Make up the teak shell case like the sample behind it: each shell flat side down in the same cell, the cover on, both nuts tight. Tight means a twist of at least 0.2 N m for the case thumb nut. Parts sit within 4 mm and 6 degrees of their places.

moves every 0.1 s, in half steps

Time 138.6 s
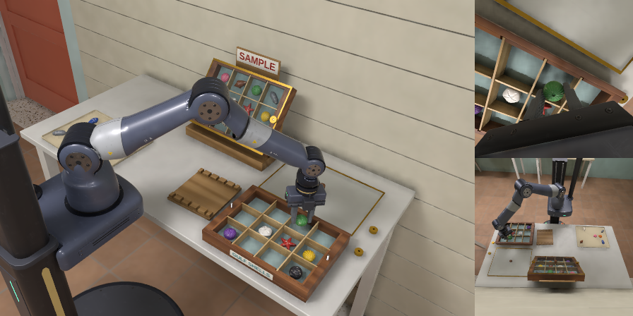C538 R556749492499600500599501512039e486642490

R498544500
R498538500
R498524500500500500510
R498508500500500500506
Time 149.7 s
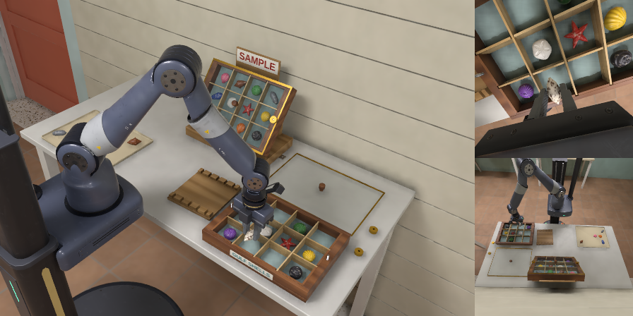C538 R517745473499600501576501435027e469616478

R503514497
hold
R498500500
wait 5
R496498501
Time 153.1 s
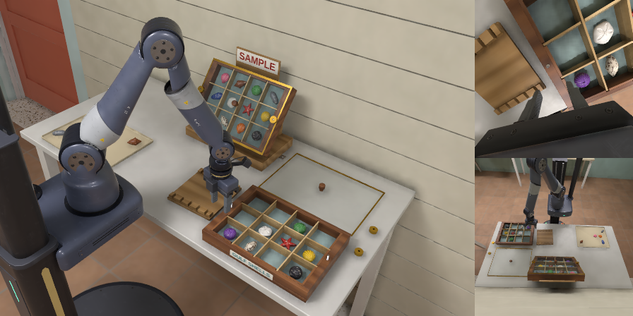C538 R491742503500600499565499424051e458607496

R427500588500514502500
R427500588502512501500
R426498586502512500500
R425498587502512500500
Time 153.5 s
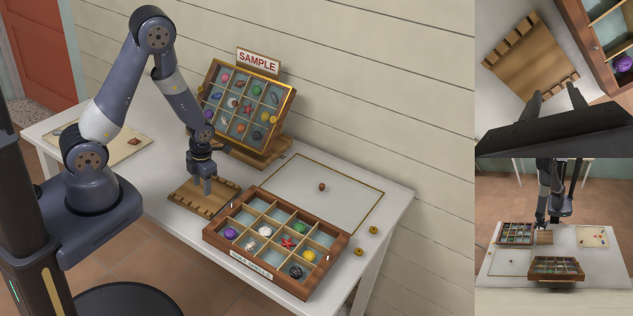C538 R475742522500600499558499418051e451604508

R427500588502512501500
R427500588502512501500
R427500588502512501500
R427500588500512502500
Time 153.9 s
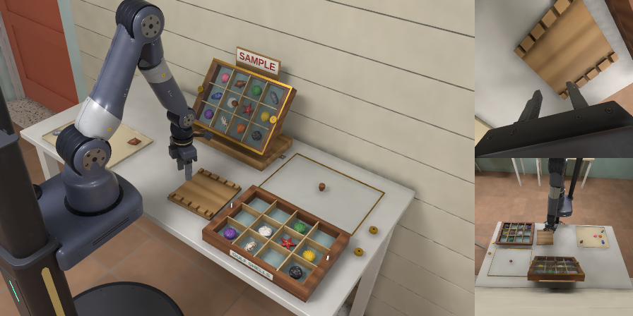C538 R459742541500600499550499413051e441603521

R425500590500512502500
R425498590502512501500
R425498588502512501500
R427500588502512501500
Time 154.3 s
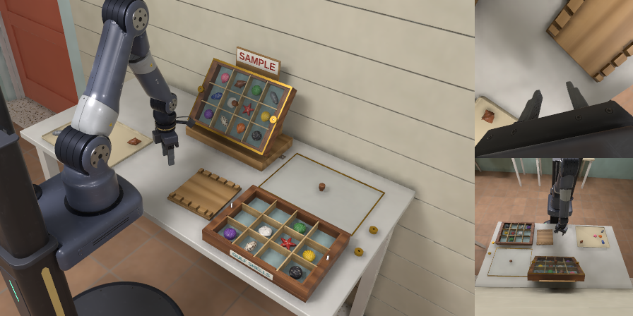C538 R444742560500600499542499409051e430605532

R427500588500512502500
R427500588500512502500
R425498588502512501500
R427498588502512501500
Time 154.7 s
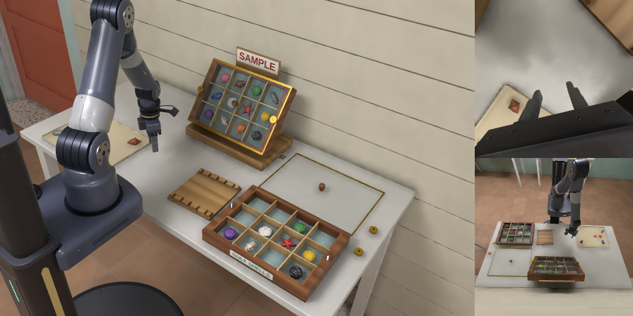C538 R428742579500600499534499406051e419608541

R427498588500514502500
R427500588500514502500
R428500586502512501500
R434504576502510501500
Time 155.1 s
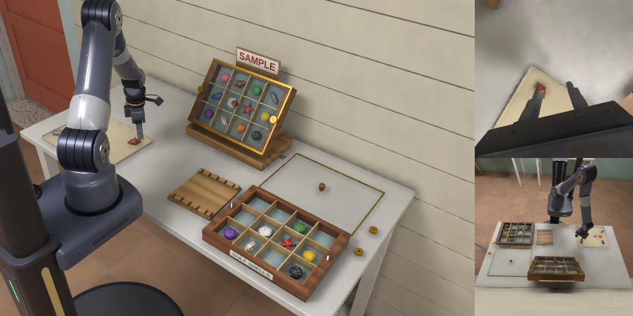C538 R412743598500600500524500403051e409613549

R447510562500508502500
R470518536
R487522515500502500500
R497514503
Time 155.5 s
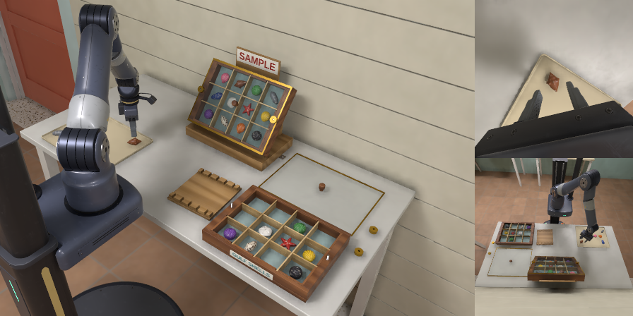C538 R406747605500600499521499402051e405619555

R500504500
hold
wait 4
R503498495
hold
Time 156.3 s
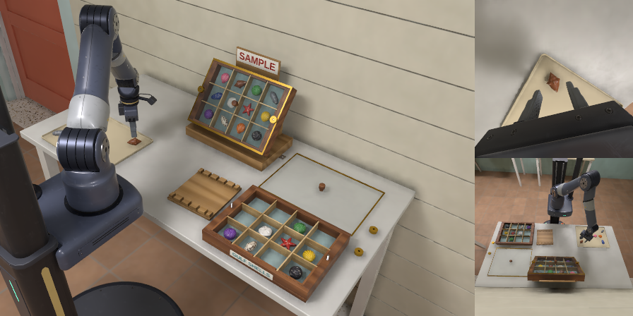C538 R406747605500600499521499402051e405620555

hold
hold
R500512498
R500526498
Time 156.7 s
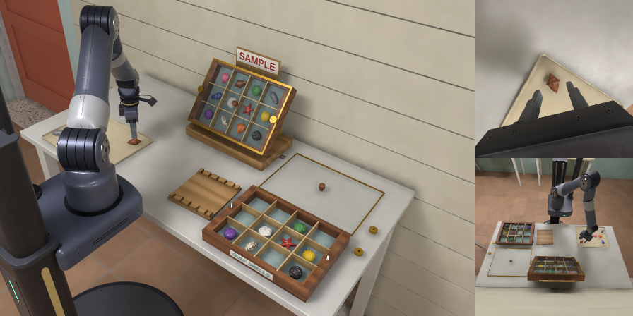C538 R406749605500600499521499402051e405620556

R501542498502500500500
R501550498
R499544496
R500526498
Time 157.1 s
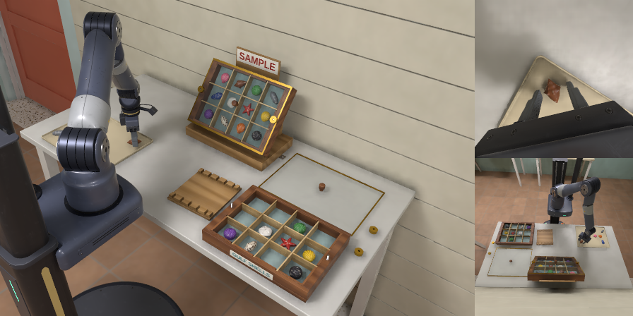C538 R406758604500600500521500402051e405626561

R500510500
R501502498
hold
R501498498500500502479
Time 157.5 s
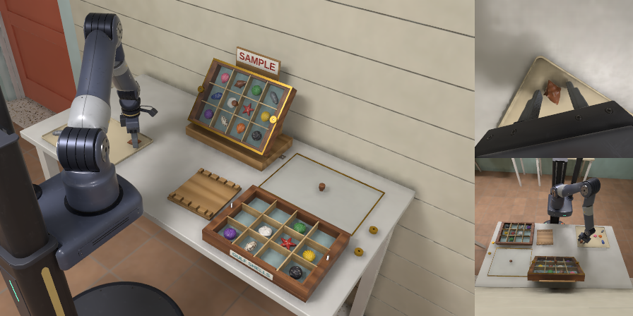C538 R406759605500600500521500402051e405627561

hold
hold
hold
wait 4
R500478498
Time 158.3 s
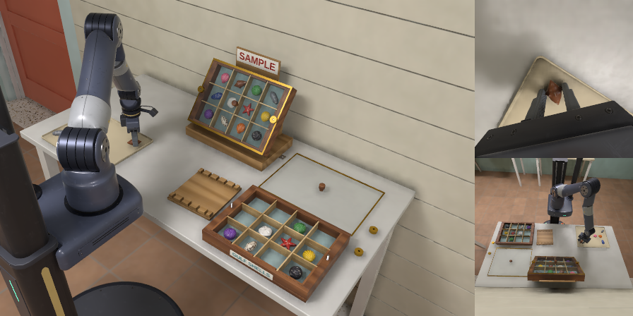C538 R406759605499600500521500402034e405627561

R501456496
R508430492
R521418485500498500500
R545434466500494500500
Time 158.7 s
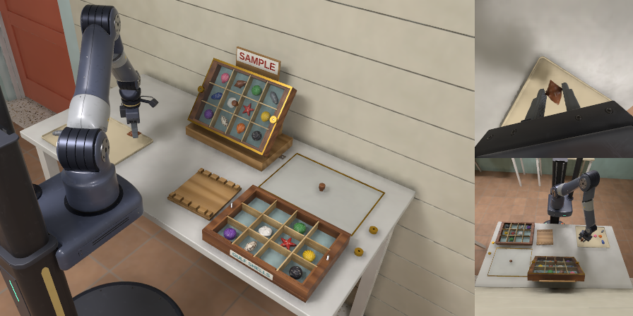C538 R408746603499600500522500402034e406618554

R568464448500490498500
R582486439500488498500
R589494435500486500500
R590498432500486500500
